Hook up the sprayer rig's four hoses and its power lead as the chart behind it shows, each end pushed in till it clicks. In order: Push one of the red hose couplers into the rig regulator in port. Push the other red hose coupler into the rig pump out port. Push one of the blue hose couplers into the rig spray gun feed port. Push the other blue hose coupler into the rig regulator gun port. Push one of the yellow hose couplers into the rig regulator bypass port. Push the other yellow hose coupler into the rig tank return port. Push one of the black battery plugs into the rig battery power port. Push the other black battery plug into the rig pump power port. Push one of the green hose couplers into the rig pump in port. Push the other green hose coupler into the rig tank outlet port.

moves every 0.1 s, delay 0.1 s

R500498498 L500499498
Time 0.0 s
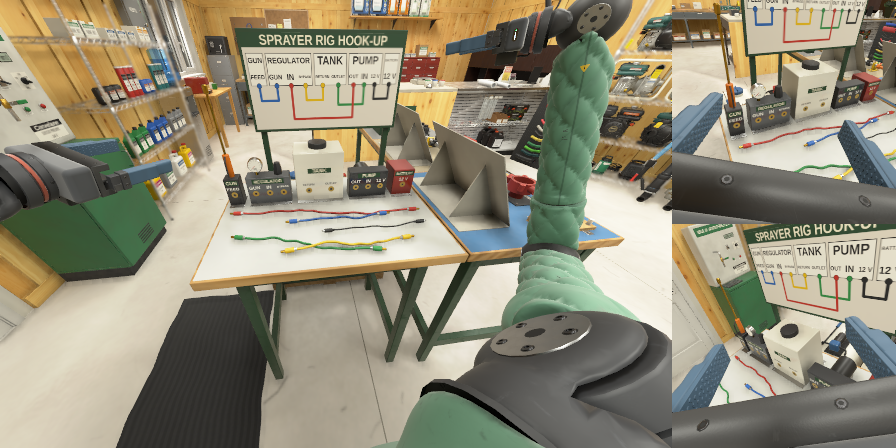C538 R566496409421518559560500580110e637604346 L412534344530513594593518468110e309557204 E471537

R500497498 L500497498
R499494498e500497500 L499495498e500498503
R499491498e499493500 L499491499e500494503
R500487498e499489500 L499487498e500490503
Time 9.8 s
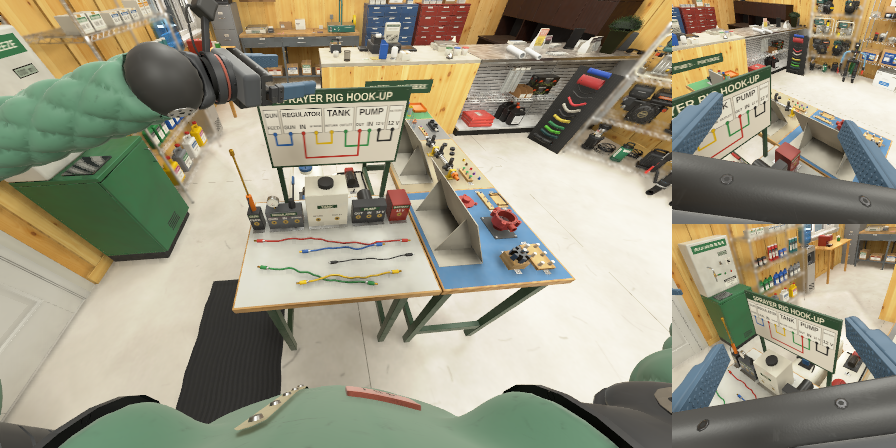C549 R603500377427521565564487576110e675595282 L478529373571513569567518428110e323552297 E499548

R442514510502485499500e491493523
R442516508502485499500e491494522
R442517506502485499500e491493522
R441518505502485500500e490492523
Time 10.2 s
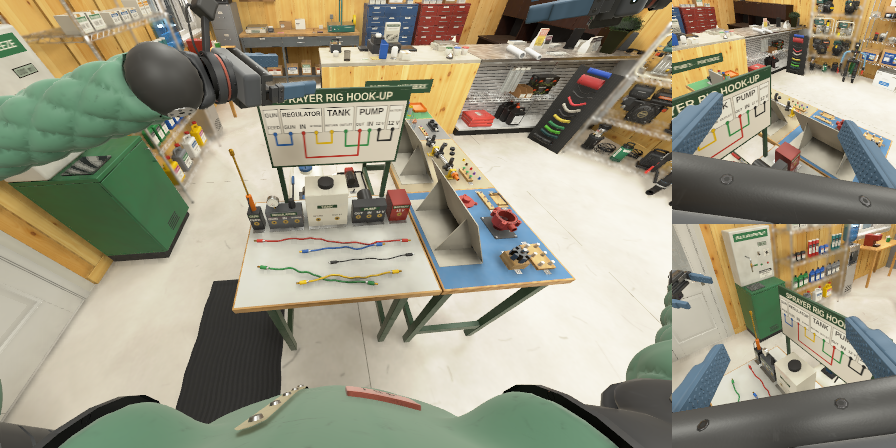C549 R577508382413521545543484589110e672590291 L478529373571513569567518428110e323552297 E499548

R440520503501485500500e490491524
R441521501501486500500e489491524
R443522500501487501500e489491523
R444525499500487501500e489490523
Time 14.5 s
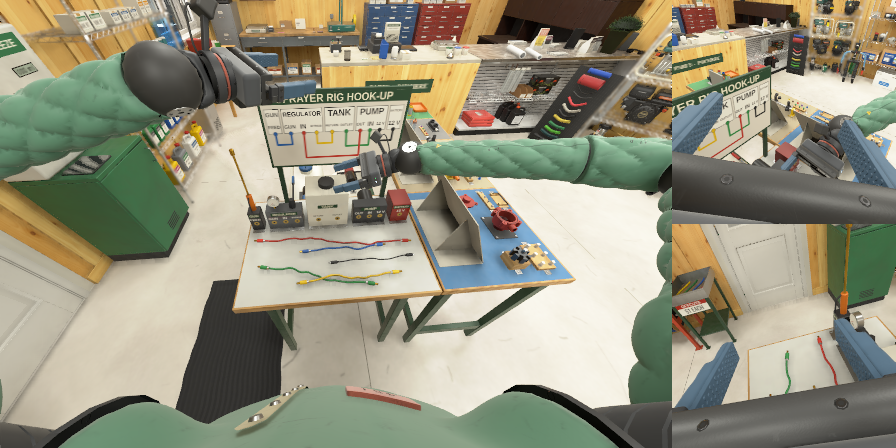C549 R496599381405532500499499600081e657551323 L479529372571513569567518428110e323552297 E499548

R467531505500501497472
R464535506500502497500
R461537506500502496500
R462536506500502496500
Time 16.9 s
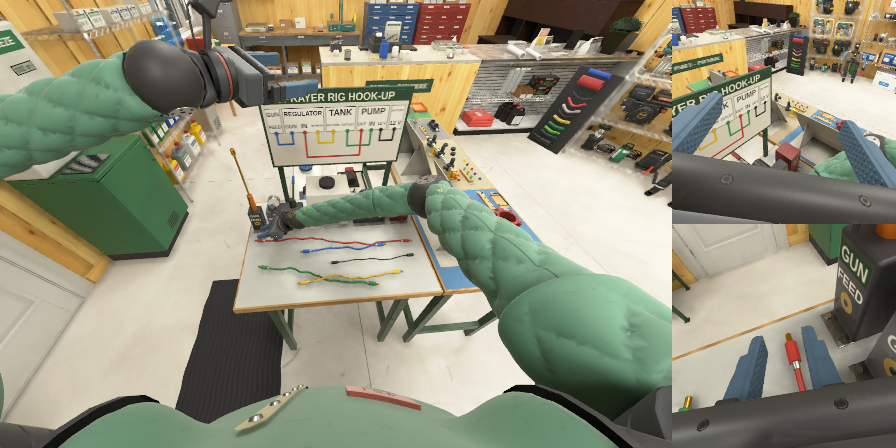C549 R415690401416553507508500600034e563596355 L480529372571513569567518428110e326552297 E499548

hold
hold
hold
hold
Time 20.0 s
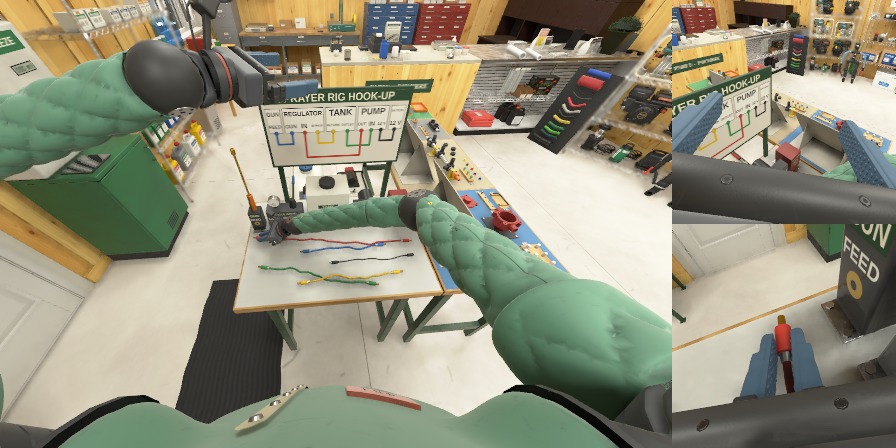C549 R412697402416553508509500600015e559604352 L480529372571513569567518428110e326552297 E499548

R508471499500511500500
R511479500500516501500
R512489500500518502500
R513496500501519502500e499495501
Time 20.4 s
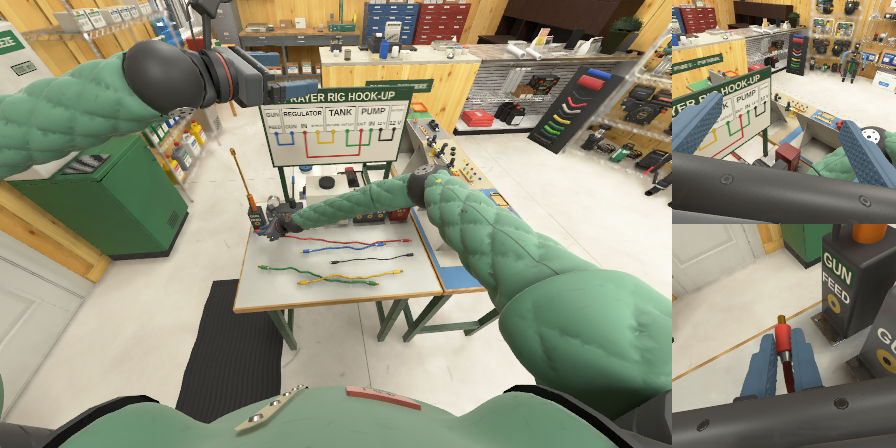C549 R416687402419552526530501595015e562587358 L480529372571513569567518428110e325552297 E499548

R513497500502518502500e500502499
R514498499502518502500e498504499
R515498499501519503500e497505499
R514497499501519502500e496507498
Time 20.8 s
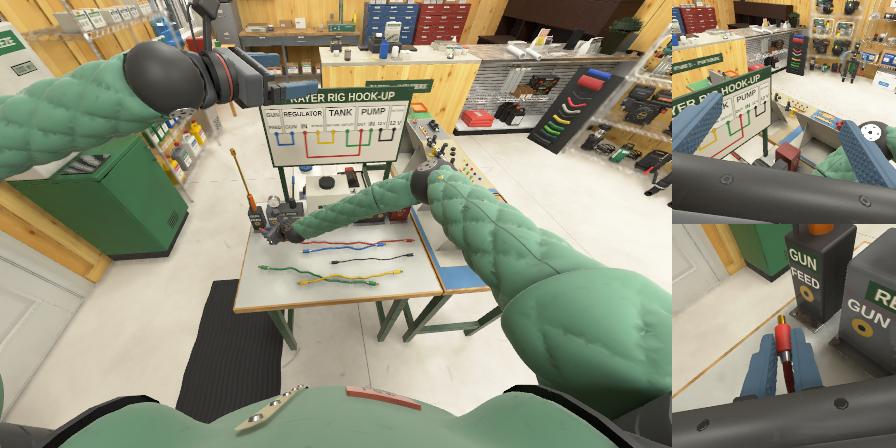C549 R421686402425549545551500586015e564586359 L480529372571513569567518428110e325552297 E499548

R515497500501519501500e494508498
R515498499501519501500e494510497
R515498499501520501500e491509497
R515498499500519500500e491510497
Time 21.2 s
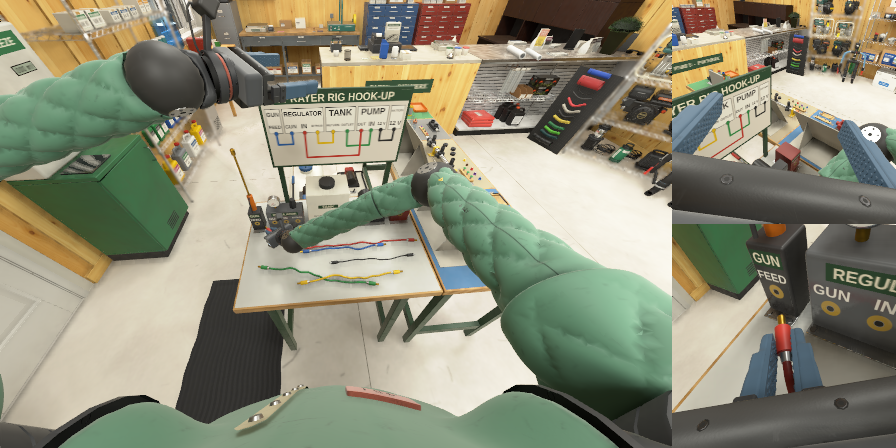C549 R427686403442547566575501566015e564588358 L479529372571513569567518428110e325552297 E499548

R516498498499519499500e489508498
R517498498499519498500
R516498497498519498500
R516499497498519499500
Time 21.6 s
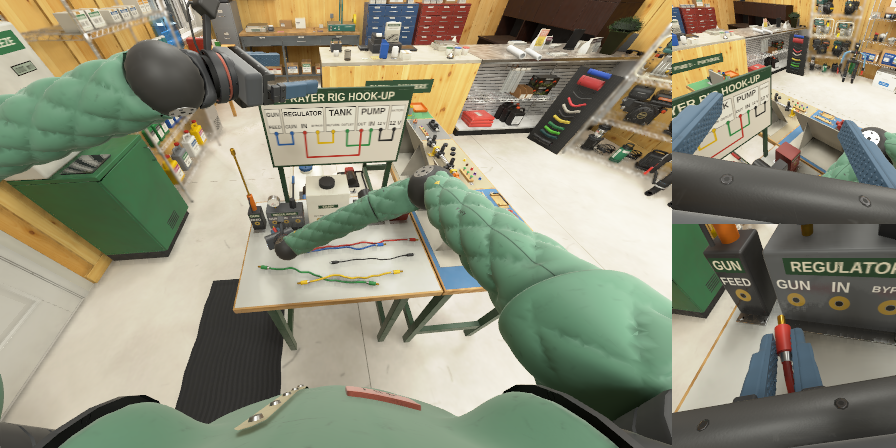C549 R433686403460549577589500546015e562589358 L480529372571513569567518428110e325552297 E499548

R516499496498519499500
R516500499498519499500
R514502504498518499500
R511507512499514500500
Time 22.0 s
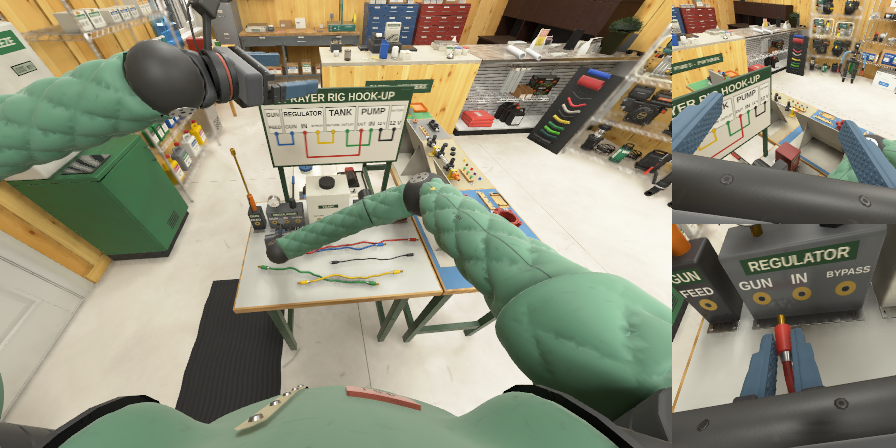C549 R439686402482552583598500521015e560594356 L480529372571513569567518428110e325552297 E499548

R506512519500509500500
R503513522500505500500
R501510518
R501505511
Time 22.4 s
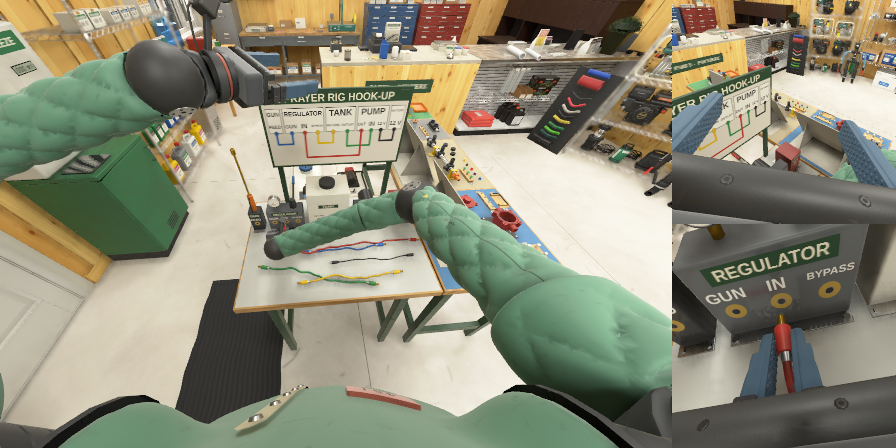C549 R441692410492553584600500509015e556599354 L480529372571513569567518428110e326552297 E499548

R500501504
hold
hold
hold
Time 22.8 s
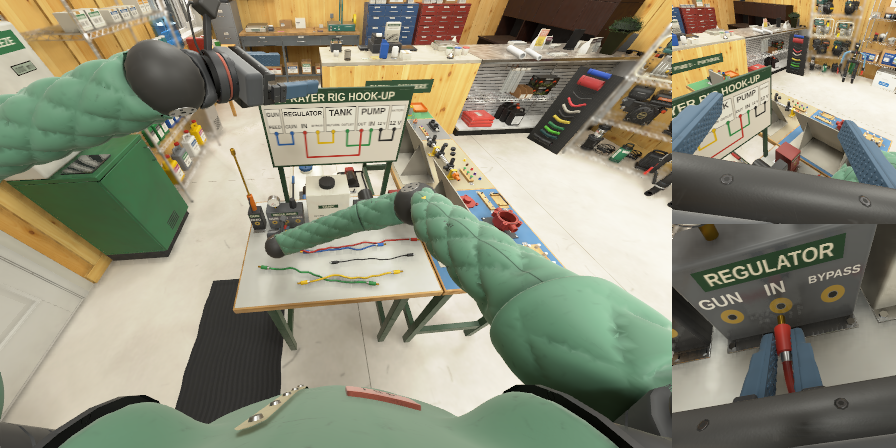C549 R441693412492553584600500509015e555600354 L480529372571513569567518428110e326552297 E499548

R502498502e493499500
R502498505
R501498506
R501499505
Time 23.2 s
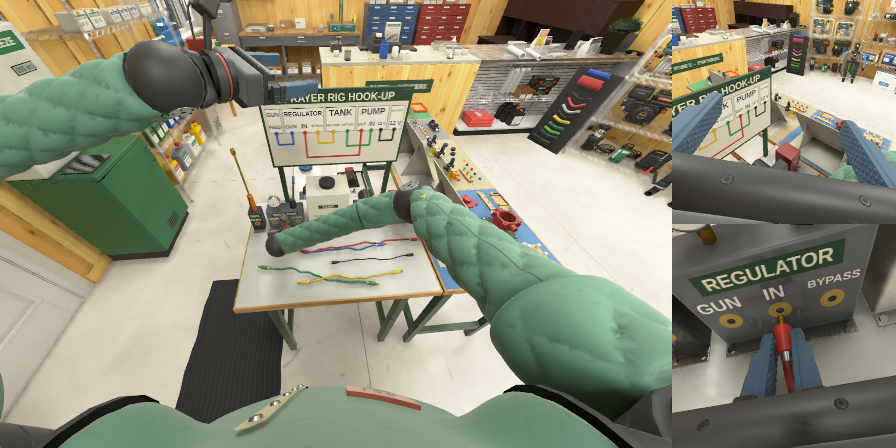C549 R441693414492553584600500509015e554599354 L480529372571513569567518428110e326552297 E499548

R501498506
R501497506
R500498506
R500498507
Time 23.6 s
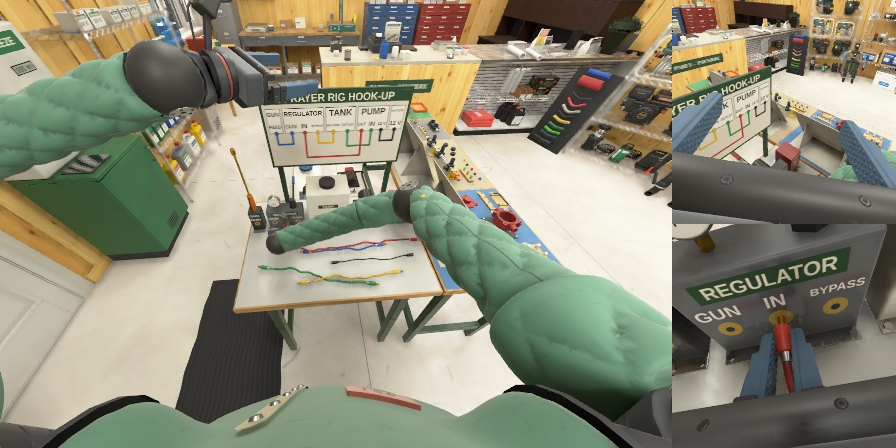C549 R441693417492553584600500509015e554599354 L480529372571513569567518428110e326552297 E499548

R500498509
R500498510
R501498509
R501498510
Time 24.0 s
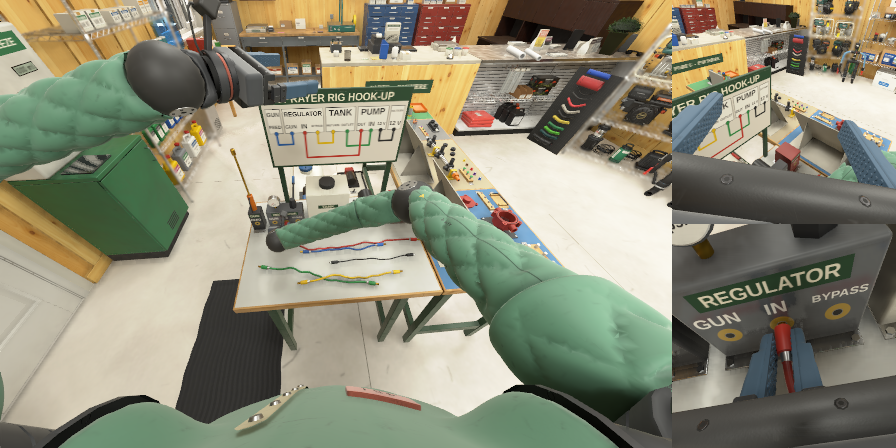C549 R441693419492554584600500509015e553599355 L480529372571513569567518428110e325552298 E499548

hold
R500498509
hold
hold
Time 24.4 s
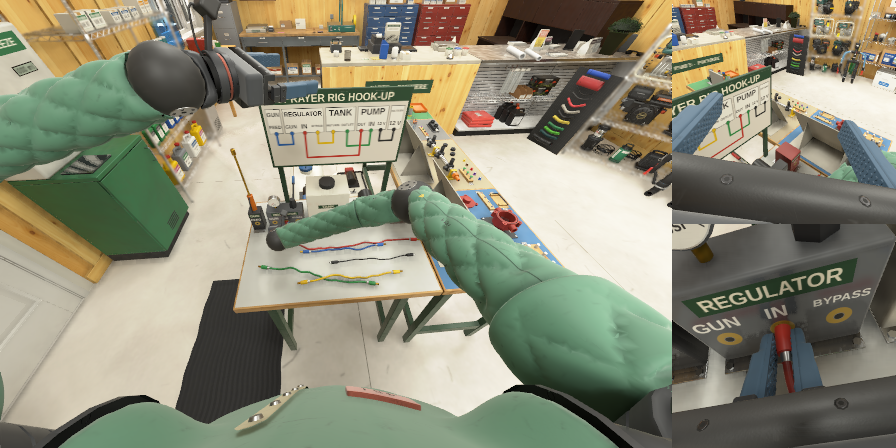C549 R441693420492554584600500509015e552599355 L480529372571513569567518428110e325552298 E499548

R501498503
R501498500
R501498499
R501498498
hold
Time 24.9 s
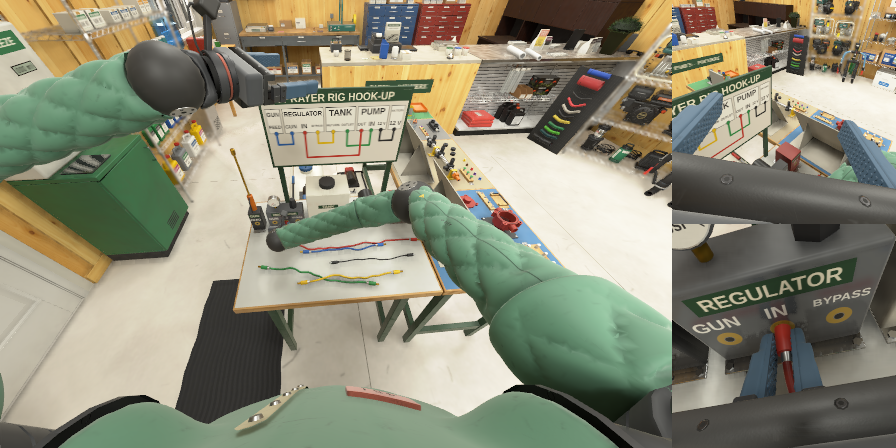C549 R441693419492553584600500509015e553599354 L480529372571513569567518428110e326552297 E499548

hold
R501498498
hold
R502498496
hold
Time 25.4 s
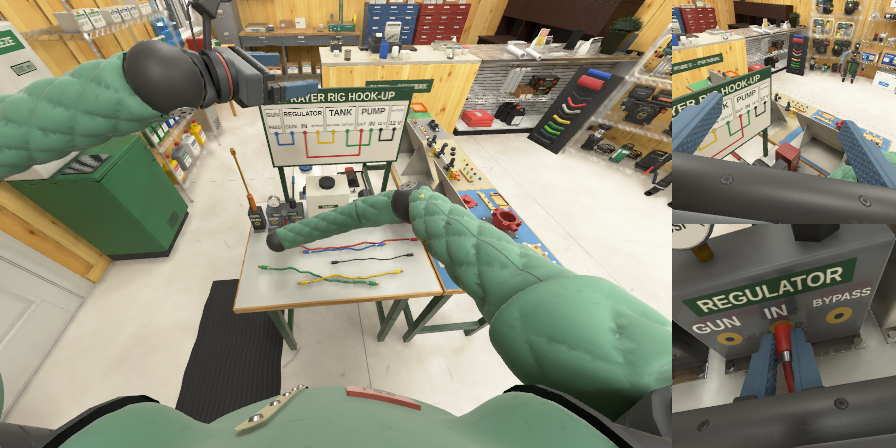C549 R441693419492553584600500509015e553599354 L480529372571513569567518428110e326552297 E499548

hold
hold
R501498497500500500519
hold
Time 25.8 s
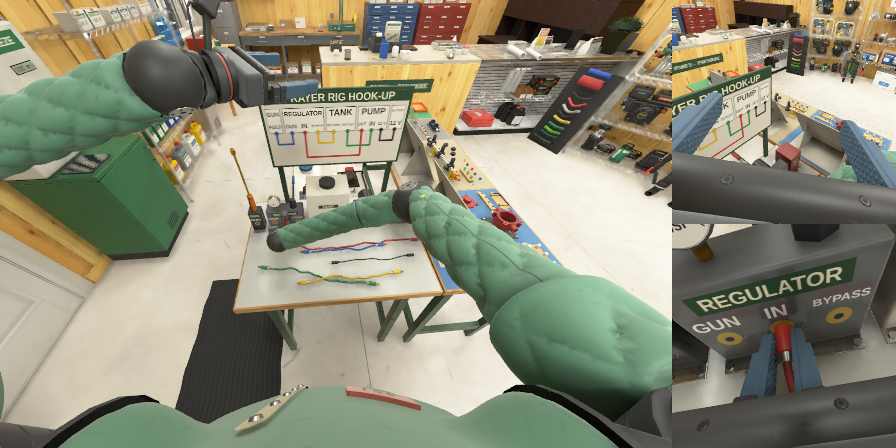C549 R441693419492553585600500510015e554599353 L480529371571513569567518428110e326552297 E499548

R501498498
R502497499
R502491496
R503483491
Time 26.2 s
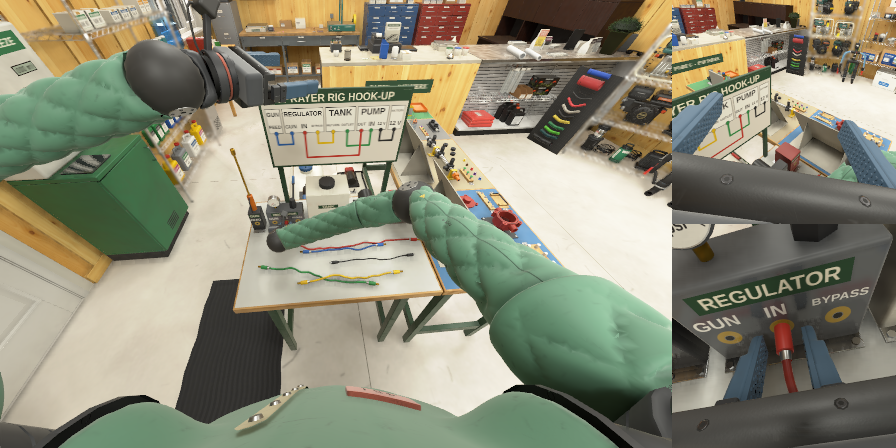C549 R441693419492553585600500510034e553599354 L480529372571513569567518428110e326552297 E499548

R507473486e507486506
R513467484
R523461485
R532460487
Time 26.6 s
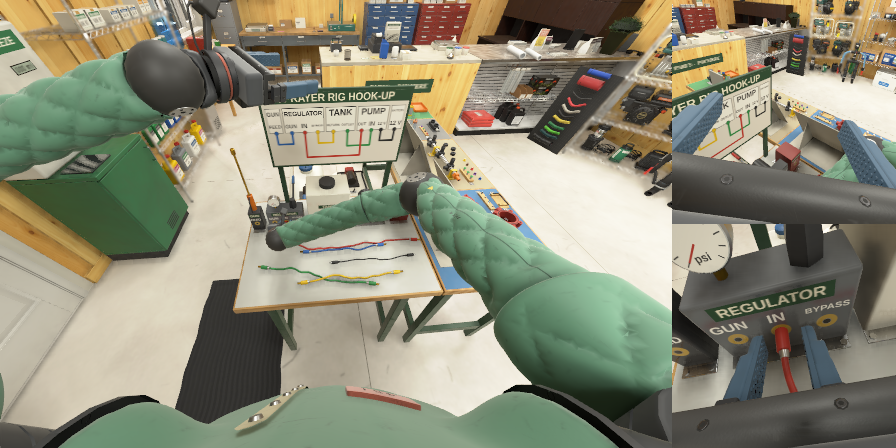C549 R445681413492553585600500510034e563590357 L480529372571513569567518428110e326552297 E499548

R541462492501501500500
R545467496e538478503
R548469499501501500500e541477501
R548470500501501500500e543478498
